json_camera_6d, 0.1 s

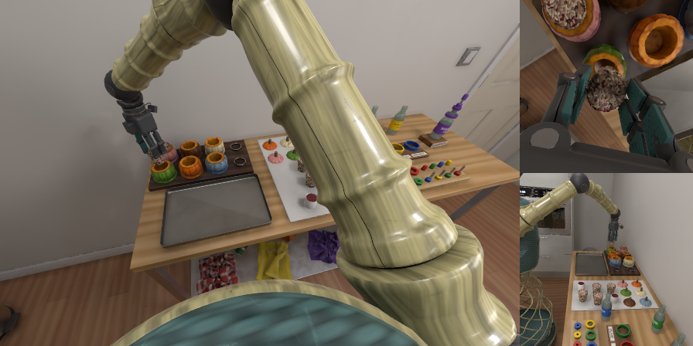R -392 -89 730, 0 71 71, 86 36 -36, 47. Base. Head -16 45. Camera 619, 0 -70 -71
{"arm": {"position": [-0.392, -0.089, 0.730], "rotation": [0.515, -0.605, 0.607, 0.857, 0.364, -0.365], "gripper": 0.047}, "base": [0.000, 0.000, 0.000], "head": [-0.285, 0.791]}

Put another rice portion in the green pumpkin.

{"arm": {"position": [-0.396, -0.084, 0.736], "rotation": [0.516, -0.605, 0.606, 0.857, 0.370, -0.360], "gripper": 0.046}, "base": [0.000, 0.000, 0.000], "head": [-0.285, 0.791]}
